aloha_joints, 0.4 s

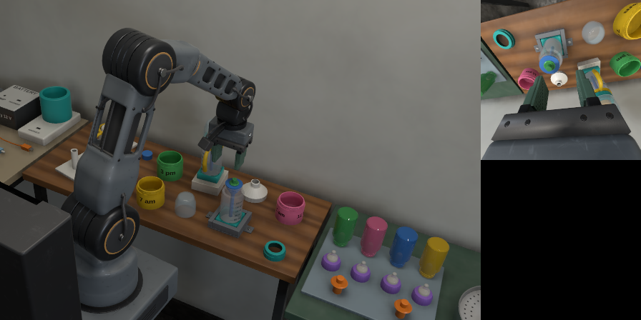R joints 9 14 112 1 54 -14, 462 -60 201, 1 1 -100, -7 100 1, 49. Torso joints 496. Base. Camera -538 -544 980, 75 34 -58, 47 -88 9
[0.154, 0.241, 1.953, 0.017, 0.937, -0.236, 0.52, 0.496, 0.000, 0.000, 0.000]

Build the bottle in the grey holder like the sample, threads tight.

[-0.068, 0.283, 1.896, 0.002, 0.966, -0.007, 0.81, 0.496, 0.000, 0.000, 0.000]
